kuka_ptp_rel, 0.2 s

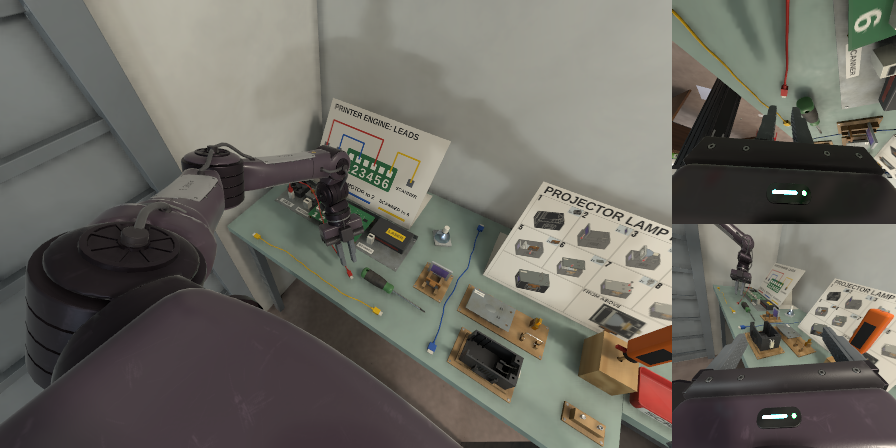R joints -1 76 -58 81 39 64 -130, 395 -343 176, 49 87 -7, 84 -45 31, 110. L joints 53 47 -73 59 -78 14 -21, 450 285 66, -22 -46 -86, 90 -44 0, 21. Torso joints 855. Base. Head 40 52. Camera 113 47 759, 47 39 -79, 64 -77 0

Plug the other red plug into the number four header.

R: PTP_REL {A1 0.07, A2 -0.14, A3 -0.03, A4 -0.17, A5 -0.09, A6 0.07, A7 -0.06}
L: PTP_REL {A1 -0.23, A2 -1.05, A3 -1.89, A4 -1.54, A5 2.03, A6 0.87, A7 0.02}
